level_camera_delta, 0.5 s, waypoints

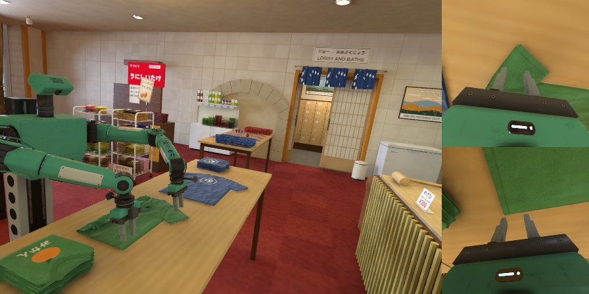R -299 547 834, 13 99 -5, 36 0 93, 38. L -154 545 1111, 13 99 -5, -36 0 -93, 38. Base. Camera 593, 2 20 98, 100 -10 0

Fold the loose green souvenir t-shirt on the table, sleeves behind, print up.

R499529499500500500497 L498531502500500500497
